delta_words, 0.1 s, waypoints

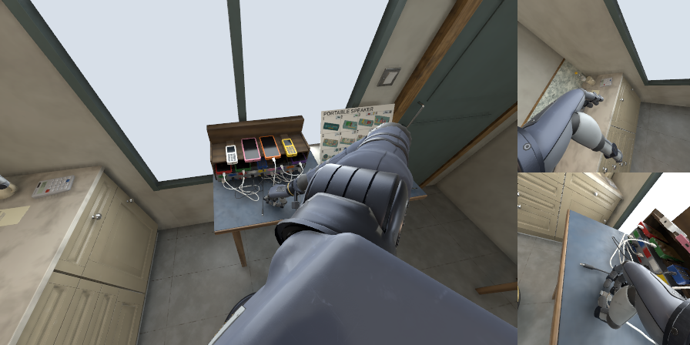R 73 753 431, -7 100 -7, -94 -4 33, 8, tips 17 30 107, 18 63 108, 7 43 74, -10 40 66, -22 39 59. L -479 236 214, 0 100 0, 79 0 -61, 96, tips 15 12 123, 21 -106 124, 4 -106 125, -13 -107 122, -28 -104 102. Base. Head -53 50. Camera 756, 0 76 65, 100 0 0

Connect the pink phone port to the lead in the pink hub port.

R right 2 down 8 away 10 ccw 1 open 1t500500500i500500500m500500498r500500499l500500500 L right 0 B500500500 E502500
